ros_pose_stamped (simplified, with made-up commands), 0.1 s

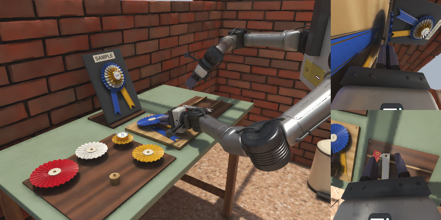R 568 -152 139, 61 -1 -79, -2 -100 0, 43. L 646 94 48, 88 -39 -26, 23 -11 97, 5. Base. Camera 447 1011 488, 19 -90 -39, -98 -20 -1
right_pose: {position: {x: 0.5678, y: -0.1524, z: 0.1391}, orientation: {x: 0.946, y: -0.009, z: 0.324, w: 0.004}}
right_gripper: {position: 0.0430}
left_pose: {position: {x: 0.6462, y: 0.0938, z: 0.0481}, orientation: {x: 0.665, y: 0.431, z: 0.333, w: 0.511}}
left_gripper: {position: 0.0054}
base: {forward: 0.0000, left: 0.0000, turn_left: 0.000}

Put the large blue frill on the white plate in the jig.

right_pose: {position: {x: 0.5677, y: -0.1524, z: 0.1391}, orientation: {x: 0.946, y: -0.009, z: 0.324, w: 0.004}}
left_pose: {position: {x: 0.6462, y: 0.0937, z: 0.0475}, orientation: {x: 0.666, y: 0.433, z: 0.331, w: 0.509}}
left_gripper: {position: 0.0454}
base: {forward: -0.0001, left: 0.0000, turn_left: 0.000}
